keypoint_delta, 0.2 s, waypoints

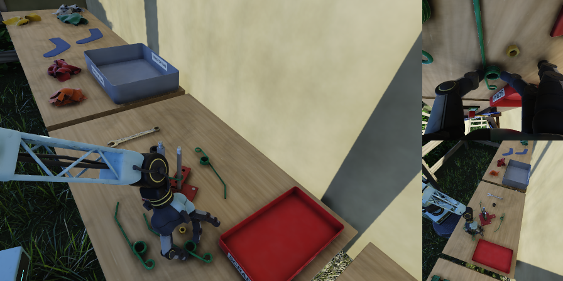R -3 690 356, 41 89 -18, 55 -8 83, 31, tips 0 -29 175, 30 101 174, 0 25 177, -30 97 176. Base. Camera 716, 6 64 77, 100 -9 0

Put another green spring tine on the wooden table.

R500500500507499511493501490t500499500i500500500m500501500r500500500 B500500500
